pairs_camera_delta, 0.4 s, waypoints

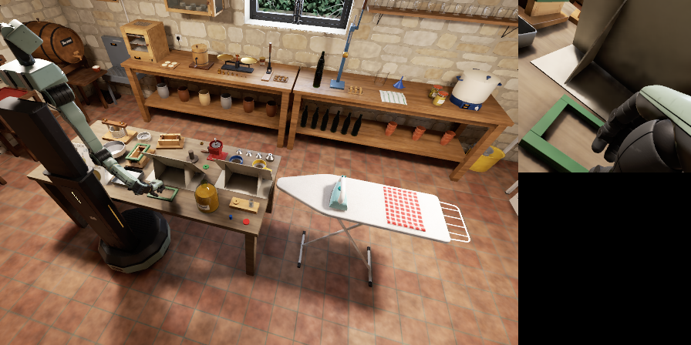R -719 147 1756, -1 64 76, 23 -74 63, 16, tips 20 39 148, 31 74 150, 8 74 150, -13 48 80. Base. Camera 1447, 3 -69 -72

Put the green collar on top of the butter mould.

position x=+0 y=+0 z=+0 grip=+26 thumb thumb_x=+0 thumb_y=-14 thumb_z=+0 index index_x=+0 index_y=+12 index_z=+0 middle middle_x=+0 middle_y=+13 middle_z=+0 ring ring_x=+0 ring_y=+0 ring_z=+0 | base forward=+0 left=+0 turn_left=+0.0
